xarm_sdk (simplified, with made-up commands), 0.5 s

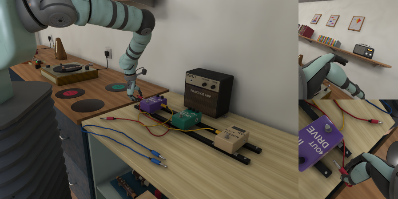R 443 -457 799, 46 -54 -71, -46 54 -71, 8, tips 13 27 104, 18 49 105, 4 48 105. L 484 69 1176, 12 -98 -14, -91 -5 -41, 81, tips 13 10 103, 18 -89 104, 3 -89 105. Camera -629 -482 1234, 92 -2 -39, -2 -100 0
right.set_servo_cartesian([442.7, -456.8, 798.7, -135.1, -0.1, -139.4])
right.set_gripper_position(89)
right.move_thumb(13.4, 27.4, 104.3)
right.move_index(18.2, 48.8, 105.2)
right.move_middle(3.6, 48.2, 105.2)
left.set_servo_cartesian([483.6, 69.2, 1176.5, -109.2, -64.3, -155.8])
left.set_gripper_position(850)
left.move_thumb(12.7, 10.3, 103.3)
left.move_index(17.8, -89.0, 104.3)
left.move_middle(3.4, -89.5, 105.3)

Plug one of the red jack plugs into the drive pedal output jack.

right.set_servo_cartesian([429.3, -467.1, 798.2, -135.0, -1.3, -136.1])
right.set_gripper_position(0)
right.move_thumb(13.9, 43.0, 98.8)
right.move_index(17.2, 37.8, 101.1)
right.move_middle(4.1, 42.0, 102.1)
left.set_servo_cartesian([483.6, 69.4, 1176.5, -109.2, -64.3, -155.7])
